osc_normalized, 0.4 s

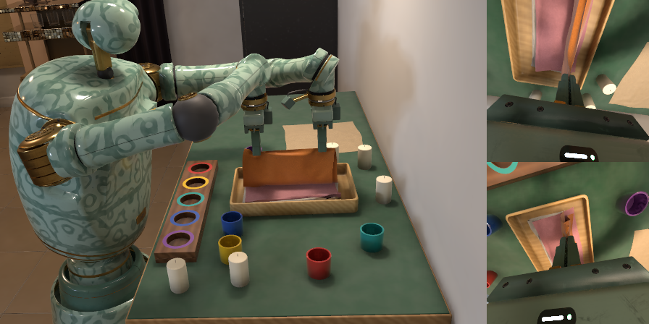R 467 108 918, -2 3 -100, -18 98 3, 2. L 632 139 919, 0 3 -100, -16 99 3, 2. Base. Camera 757 -1047 1467, -25 86 -44, 97 24 -8

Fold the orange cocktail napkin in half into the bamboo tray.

[0.025, -0.152, -0.101, 0.078, 0.016, 0.000, 0.97, 0.029, -0.147, -0.101, 0.076, 0.018, 0.000, 0.96, 0.000, 0.000, 0.000]
